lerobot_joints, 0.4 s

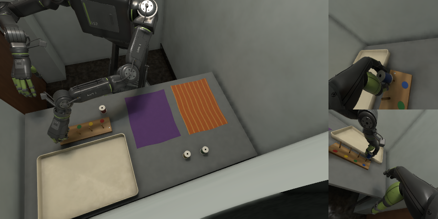R joints 42 65 -40 128 -128 67 -143, 456 -233 954, 14 5 -99, 94 31 15, 96, tips 15 -12 123, 21 106 124, 4 106 125, -13 107 122, -28 104 102. L joints 64 -2 -60 55 31 -67 36, 636 -53 858, -1 0 -100, -97 25 1, 24, tips 15 -25 124, 23 -67 125, 6 -63 125, -11 -43 56, -22 -42 51. Torso joints 401. Base. Camera 815 408 1703, -46 -1 -89, -20 98 9
{"right_j1.pos": 41.6, "right_j2.pos": 65.4, "right_j3.pos": -39.6, "right_j4.pos": 128.4, "right_j5.pos": -128.0, "right_j6.pos": 67.1, "right_j7.pos": -143.0, "right_grip.pos": 100, "right_thumb_x.pos": 15.0, "right_thumb_y.pos": -12.1, "right_thumb_z.pos": 123.1, "right_index_x.pos": 21.1, "right_index_y.pos": 105.7, "right_index_z.pos": 124.2, "right_middle_x.pos": 4.0, "right_middle_y.pos": 106.3, "right_middle_z.pos": 125.3, "right_ring_x.pos": -12.5, "right_ring_y.pos": 106.7, "right_ring_z.pos": 121.6, "right_little_x.pos": -28.1, "right_little_y.pos": 104.4, "right_little_z.pos": 102.2, "left_j1.pos": 64.2, "left_j2.pos": -1.6, "left_j3.pos": -60.4, "left_j4.pos": 55.3, "left_j5.pos": 31.1, "left_j6.pos": -66.8, "left_j7.pos": 35.6, "left_grip.pos": 25, "left_thumb_x.pos": 15.2, "left_thumb_y.pos": -25.2, "left_thumb_z.pos": 124.2, "left_index_x.pos": 23.4, "left_index_y.pos": -66.7, "left_index_z.pos": 125.2, "left_middle_x.pos": 6.0, "left_middle_y.pos": -62.6, "left_middle_z.pos": 125.3, "left_ring_x.pos": -10.6, "left_ring_y.pos": -43.4, "left_ring_z.pos": 55.9, "left_little_x.pos": -21.7, "left_little_y.pos": -42.0, "left_little_z.pos": 51.1, "t1.pos": 401.1, "forward.pos": 0.0, "left.pos": 0.0, "turn_left.pos": 0.0}

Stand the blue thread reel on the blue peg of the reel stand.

{"right_j1.pos": 41.7, "right_j2.pos": 65.4, "right_j3.pos": -39.6, "right_j4.pos": 128.4, "right_j5.pos": -128.0, "right_j6.pos": 67.2, "right_j7.pos": -143.0, "right_grip.pos": 100, "right_thumb_x.pos": 14.9, "right_thumb_y.pos": -12.0, "right_thumb_z.pos": 123.1, "right_index_x.pos": 21.1, "right_index_y.pos": 105.6, "right_index_z.pos": 124.3, "right_middle_x.pos": 3.9, "right_middle_y.pos": 106.3, "right_middle_z.pos": 125.3, "right_ring_x.pos": -12.6, "right_ring_y.pos": 106.7, "right_ring_z.pos": 121.6, "right_little_x.pos": -28.2, "right_little_y.pos": 104.3, "right_little_z.pos": 102.2, "left_j1.pos": 63.7, "left_j2.pos": -1.4, "left_j3.pos": -64.9, "left_j4.pos": 52.4, "left_j5.pos": 32.7, "left_j6.pos": -62.0, "left_j7.pos": 37.4, "left_grip.pos": 9, "left_thumb_x.pos": 16.3, "left_thumb_y.pos": -34.9, "left_thumb_z.pos": 122.2, "left_index_x.pos": 22.5, "left_index_y.pos": -61.0, "left_index_z.pos": 123.7, "left_middle_x.pos": 6.0, "left_middle_y.pos": -61.9, "left_middle_z.pos": 125.1, "left_ring_x.pos": -10.8, "left_ring_y.pos": -43.6, "left_ring_z.pos": 55.4, "left_little_x.pos": -21.7, "left_little_y.pos": -41.9, "left_little_z.pos": 51.0, "t1.pos": 400.8, "forward.pos": 0.0, "left.pos": 0.0, "turn_left.pos": 0.0}
